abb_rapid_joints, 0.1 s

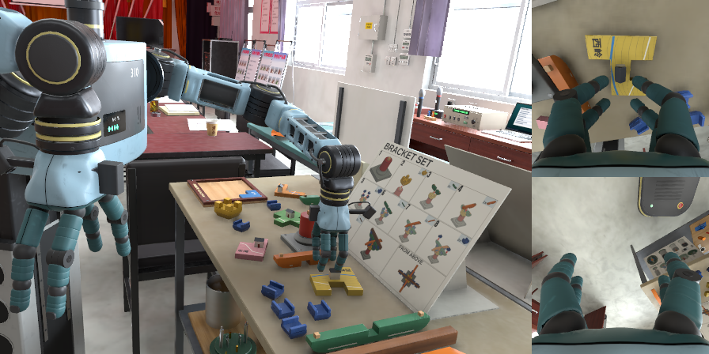R joints 45 128 -42 139 -66 77 109, 269 -391 256, 0 0 -100, 0 100 0, 112, tips 19 -66 131, 19 66 131, -19 66 131, -19 -66 131. L joints 76 26 -94 77 -100 78 -20, 524 113 58, 0 0 -100, 30 -96 0, 29, tips 19 23 131, 19 -23 131, -19 -23 131, -19 23 131. Torso joints 722. Base. Camera 535 -786 503, -16 94 -29, 98 19 6
T_ROB_R: MoveAbsJ [45.5,127.9,-42.2,138.6,-65.6,77.3,109.1], vmax, fine, tool0;
T_ROB_R: g_MoveTo 111.7;
T_ROB_R: Set_thumb [18.6,-65.8,131.2];
T_ROB_R: Set_index [18.6,65.7,131.2];
T_ROB_R: Set_middle [-18.6,65.7,131.2];
T_ROB_R: Set_ring [-18.6,-65.7,131.2];
T_ROB_L: MoveAbsJ [76.3,26.2,-93.6,77.2,-99.9,78.0,-20.4], vmax, fine, tool0;
T_ROB_L: g_MoveTo 29.5;
T_ROB_L: Set_thumb [18.5,22.9,131.1];
T_ROB_L: Set_index [18.6,-22.7,131.2];
T_ROB_L: Set_middle [-18.6,-22.7,131.2];
T_ROB_L: Set_ring [-18.6,22.8,131.2];
Set_torso [722.0];
Set_base [0.0,0.0,0.0];

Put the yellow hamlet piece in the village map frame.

T_ROB_L: MoveAbsJ [74.2,25.2,-94.5,74.8,-101.2,75.6,-21.2], vmax, fine, tool0;
T_ROB_L: g_MoveTo 29.6;
T_ROB_L: Set_thumb [18.5,22.6,131.3];
T_ROB_L: Set_index [18.6,-23.1,131.5];
T_ROB_L: Set_middle [-18.6,-23.1,131.5];
T_ROB_L: Set_ring [-18.6,23.1,131.5];
